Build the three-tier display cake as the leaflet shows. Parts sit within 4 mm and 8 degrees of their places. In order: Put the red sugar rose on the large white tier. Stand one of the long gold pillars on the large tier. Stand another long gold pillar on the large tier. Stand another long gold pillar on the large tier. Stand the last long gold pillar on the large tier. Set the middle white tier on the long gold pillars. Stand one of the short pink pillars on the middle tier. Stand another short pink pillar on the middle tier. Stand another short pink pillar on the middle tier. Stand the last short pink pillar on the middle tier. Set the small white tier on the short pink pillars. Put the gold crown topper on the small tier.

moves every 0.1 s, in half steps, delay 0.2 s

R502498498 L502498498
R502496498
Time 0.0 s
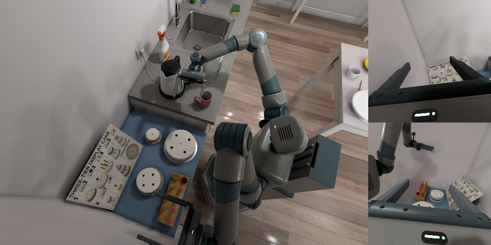C565 R505703374476511403403499524128e602676455 L469672240406507533534515593128e538627292

R502492498e496494500 L502492498e498496504
R502484498e496486500 L502484498e496488502
R502476498e496478500 L502476498e496478502
R502466498e496470500 L502468498e496470502
R502458498e496462500 L502460498e496462502
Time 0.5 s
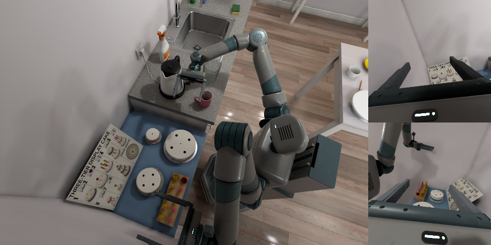C565 R505701374476511403403500524128e603675455 L469670240406507533534516593128e539626292

R502450498e496454500 L502450498e496454504
R502444498e496448498 L502442498e498448504
R502436498e496442498 L502436498e502446506
R502432498e498442498 L502432498e504446508
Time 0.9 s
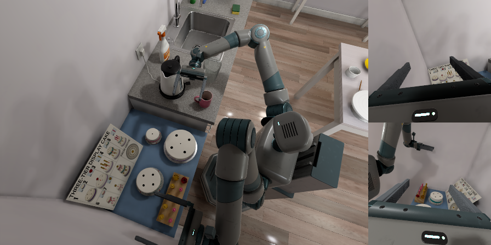C565 R505694374476511403403500524128e603669455 L469663240406507533534515593128e539620292

R500432496e496442498 L502434496e502446506
R500440496e496446498 L502440496e498448504
R500444498e496448500 L502446496e496448502
R502446498e496448500 L500446498e496448502
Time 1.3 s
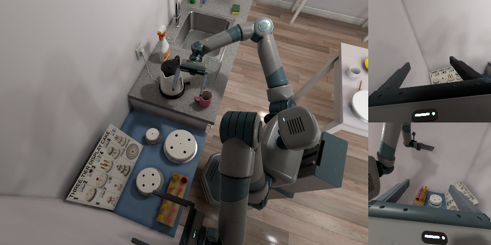C565 R505683374476511403403499524128e603659455 L469652240406507533534515593128e539610292

R502444498e496448500 L502446498e496448504
R502442498e496446500 L502444498e498448504
R502444498e496448500 L502446498e496448504
R502444498e496446500 L502444498e498448504
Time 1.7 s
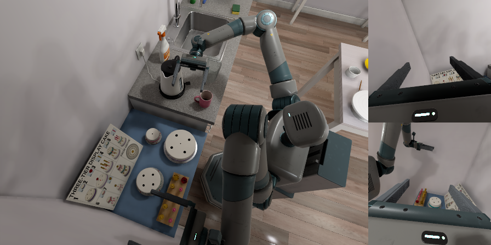C565 R505674374476511403403500524128e603650455 L469643240406507533534515593128e539601292

R502446498e496448500 L502446498e496448502
R502444498e496446500 L502444496e498448504
R502444498e496448500 L502444496e496448502
R502444498e496448500 L502446496e496448502
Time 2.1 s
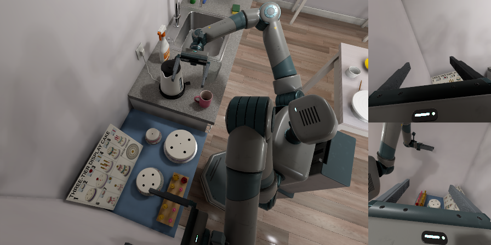C565 R505665374476511403403500524128e603640455 L469634240406507533534516593128e539592292

R502442496e496448500 L502444498e498448504
R502444496e496448500 L502444498e496448504
R502446498e494448500 L502444498e496448504
R502444498e496446500 L502444498e496448504
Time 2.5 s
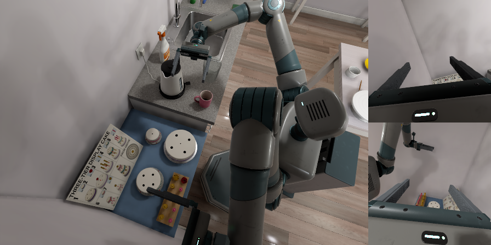C565 R505656374476511403403500524128e603631455 L469625240406507533534515593128e539583292

R502444498e494446498 L502446498e496448502
R502442498e496446498 L502444496e498448504
R502444496e496448498 L502444496e498450504
R502446498e496450500 L502446496e496450504
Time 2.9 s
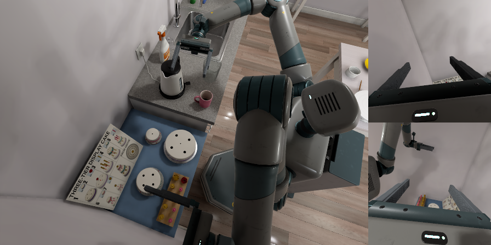C565 R505647374476511403403500524128e603622455 L469616240406507533534516593128e539573292

R502446498e494450500 L502446498e496450504
R502444498e494448500 L502446498e496448504
R502444498e494448500 L502444498e496448504
R502444496e494446500 L502444498e496448504
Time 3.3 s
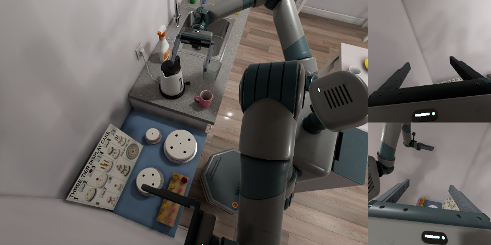C565 R505638374476511403403500524128e603613455 L469607240406507533534515593128e539565292

R502442496e496446500 L502444496e498448504
R502444496e494448498 L502446496e498448504
R502444498e494448498 L502446496e498450504
R502448498e494450500 L502448498e496450504
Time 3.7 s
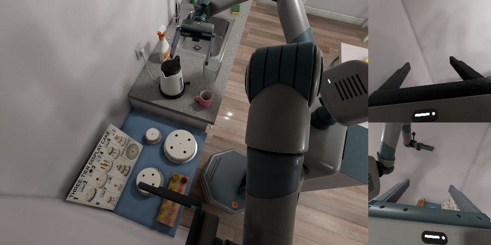C565 R505628374476511403403500524128e603604455 L469597240406507533534515593128e539555292

R502446498e494448500 L502446498e496450504
R502446498e494448500 L502446498e496448504
R502444498e496448500 L502444496e496448504
R502446496e494448500 L502446496e494448502
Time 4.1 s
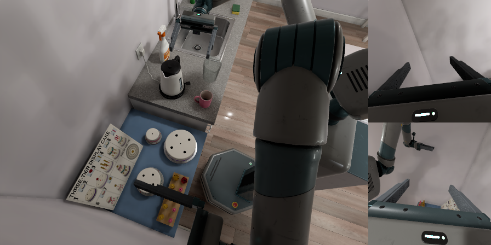C565 R505620374476511403403500524128e603595455 L469589240406507533534515593128e540546292

R502450496e494450500 L502452496e492448500
R502458496e492454500 L502460498e490452498
R502468498e494464500 L502468498e490462500
R502476498e494476500 L502476498e494476502
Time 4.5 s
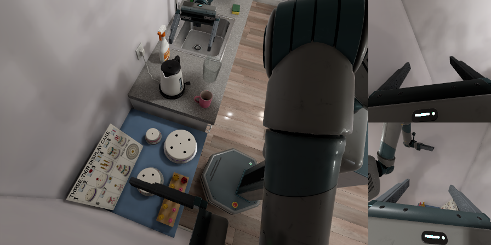C565 R505610374476511403403499524128e603584455 L469579240406507533534516593128e539535292

Le496488504
hold
hold
L504496496
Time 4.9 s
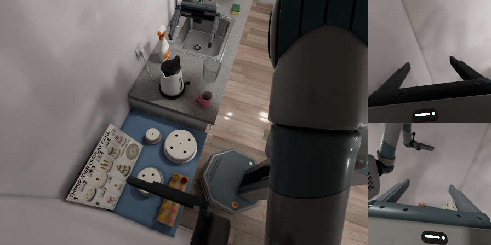C565 R505608374476511403403500524128e603581455 L469577240406507533534515593128e538532291

hold
R502496496
hold
B499499500
B494494499
B485484497
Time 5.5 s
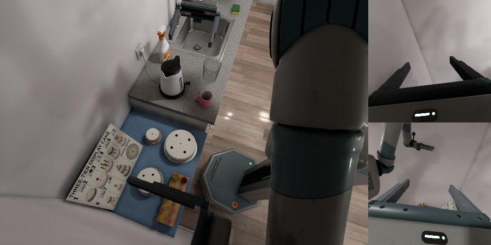C565 R505608374476511403403500524128e603580455 L469576240406507533534515593128e539531291

B475474495
B467466494
B461461492
B459458492
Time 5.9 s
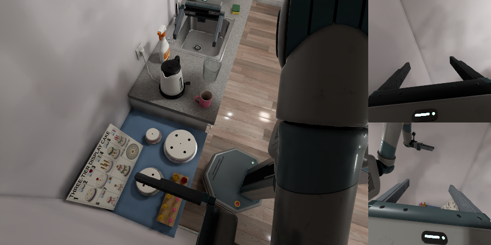C565 R511608376476511404403500524128e613580458 L474578243406508534535515593128e547531294

B460458492
B463462493
L484506496 B469468494
B477476495
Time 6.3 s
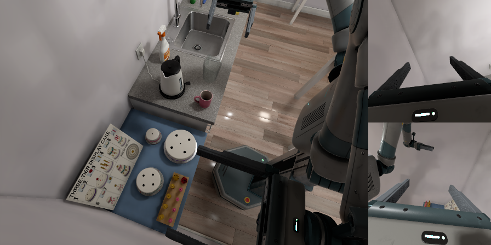C565 R542607388473511404404499527128e640580465 L502575255407507536537516592128e571531304

B486486497
hold
hold
hold
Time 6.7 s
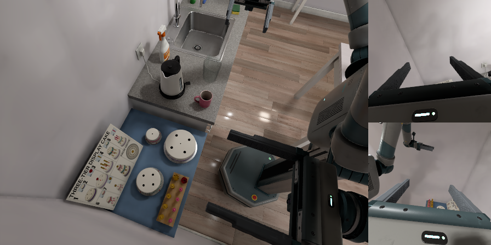C565 R557607394472511405404499528128e656581469 L515576262408507537538516591128e585532309

hold
hold
hold
hold
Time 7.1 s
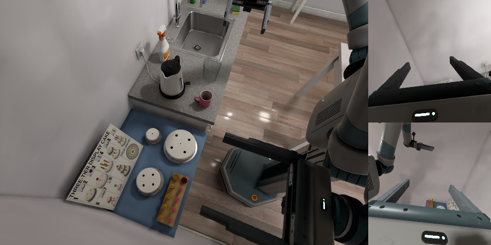C565 R554608393472511405404500528128e657580469 L512577261408508538538515591128e585531309

hold
hold
hold
hold
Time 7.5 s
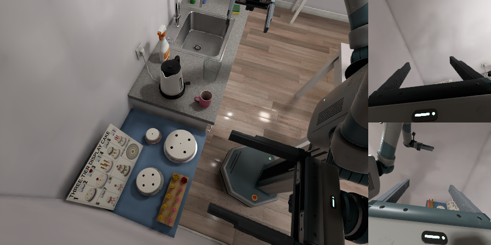C565 R557607393472511405404499529128e657580470 L515576262408507538538516591128e586531309

hold
hold
hold
L502500496
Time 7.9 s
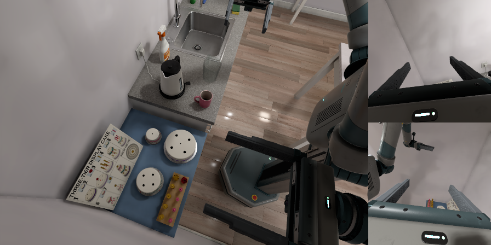C565 R555608393472511405404500528128e657580469 L513576261408507538538515591128e586531309

L500502494498498500500
L498506490498498498500
L500506486496496498500e484510508
L502508480494494498500e478512508
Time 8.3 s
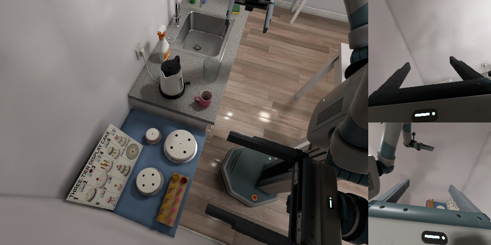C565 R556607393472511405404499528128e657580469 L514576261408507537538516591128e585531309

L501510476492492496500e472516511
L501514472492492496500e468518509
L499516468490490494500e466522509
L499518462488490494500e462524509
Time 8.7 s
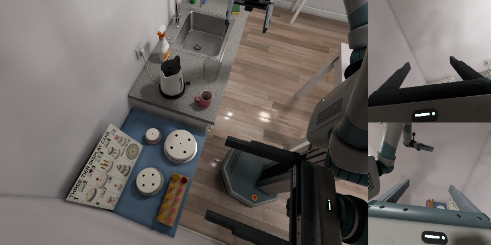C565 R556607393472511405404500528128e657580469 L513578259407510534535518592128e583533310

L501520458486488494500e456526511
L503520456484486494500e452530511
L505522454482484492500e450532515
L507522450480484492500e446536515
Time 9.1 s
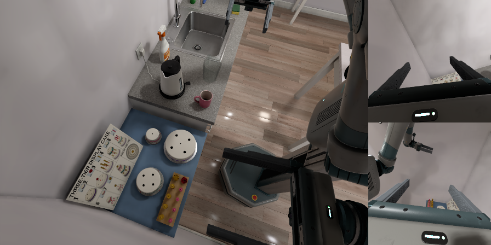C565 R556607393472511405404500528128e657581469 L513581253405515528531523592128e577536310

R502500498 L509522448478484490500e442542513
L511520446476482491500e440548515
L513518444474482489500e438552515
L515516442472480489500e436556515
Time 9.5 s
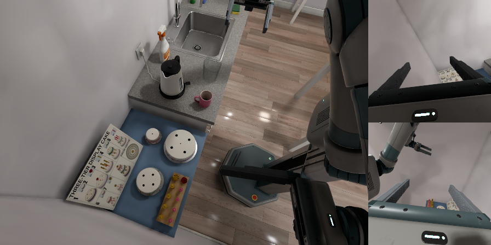C565 R556608393472511405404499528128e657580469 L514585246404522517524533591128e569541312

L517514442470480487500e434562515
L521510442466480487500e432566516
L523508443464480485500e430572514
L525502445462480485500e430578514
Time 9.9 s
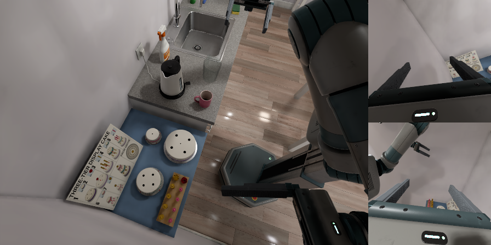C565 R556608393472511405404500528128e657581469 L516588237405530503517546587128e559549313

L527498449460480483500e432584514
L529494453458480483500e432590512
L529488457454480483500e434596511
L529482463452480481500e434604509
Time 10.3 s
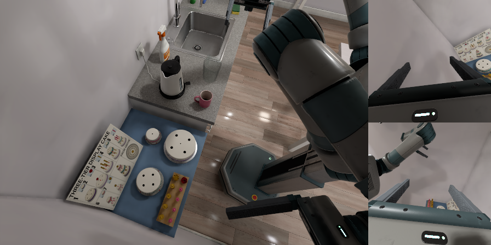C565 R556608393472511405404500528128e657581470 L520589228409537484512563577128e547560314

L529476471450480479500e438610507
L528470479448482479500e440614505
L526466489445482477500e444620501
L522464498443484475500e448622495
